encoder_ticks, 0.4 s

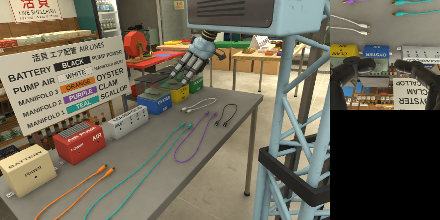R joints -2 48 -2 140 -29 -34 -95, 544 69 252, 36 25 -90, -56 83 0, 30, tips 0 -28 158, 30 122 160, 0 25 160, -30 122 160. Torso joints 842. Base. Camera -353 440 517, 89 -22 -41, -28 -96 -8
2024,2595,2024,3638,1722,1666,966,30,0,-28,158,30,122,160,0,25,160,-30,122,160,842,0,0,2048

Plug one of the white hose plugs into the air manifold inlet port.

2024,2595,2024,3637,1722,1665,965,30,0,-27,158,30,126,156,0,25,160,-30,126,156,842,16,0,2048
